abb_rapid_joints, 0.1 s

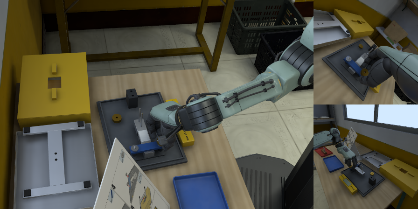R joints -46 12 84 -37 -99 91, 496 258 73, 0 0 -100, 65 -76 0, 32, tips 19 31 149, 31 82 150, 9 82 150, -13 49 79. Torso joints 779. Base. Camera 444 925 951, 8 -67 -74, -98 -20 8
MoveAbsJ [-46.4,12.2,84.1,-37.0,-98.5,90.8], vmax, fine, tool0;
g_MoveTo 32.1;
Set_thumb [19.4,30.7,148.9];
Set_index [30.6,81.6,149.7];
Set_middle [8.6,82.1,150.2];
Set_ring [-13.4,48.5,79.4];
Set_torso [778.9];
Set_base [0.0,0.0,0.0];

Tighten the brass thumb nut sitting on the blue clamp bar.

MoveAbsJ [-44.9,6.2,92.0,-35.2,-87.4,72.5], vmax, fine, tool0;
g_MoveTo 31.9;
Set_thumb [19.3,31.1,148.9];
Set_index [30.8,81.1,150.0];
Set_middle [8.6,82.0,150.2];
Set_ring [-13.9,48.3,79.5];
